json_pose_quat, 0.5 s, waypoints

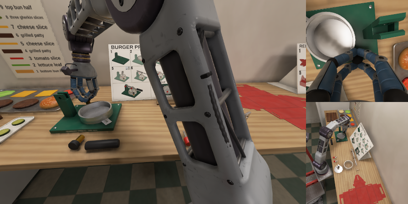R 821 285 67, -10 16 -98, 43 90 10, 0, tips 19 -4 146, 18 6 146, -18 6 146, -18 -4 144. Base. Head -21 31. Camera 332 158 291, 80 -31 -51, -36 -93 0
{"arm": {"position": [0.821, 0.285, 0.067], "rotation": [0.067, -0.218, -0.971, -0.068], "gripper": 0.000, "thumb": [0.019, -0.004, 0.146], "index": [0.018, 0.006, 0.146], "middle": [-0.018, 0.006, 0.146], "ring": [-0.018, -0.004, 0.144]}, "base": [0.000, 0.000, 0.000], "head": [-0.364, 0.541]}

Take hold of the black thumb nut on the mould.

{"arm": {"position": [0.820, 0.286, 0.066], "rotation": [0.098, -0.706, -0.701, -0.017], "thumb": [0.018, 0.019, 0.132], "index": [0.018, -0.026, 0.124], "middle": [-0.018, -0.027, 0.124], "ring": [-0.018, 0.027, 0.125]}}
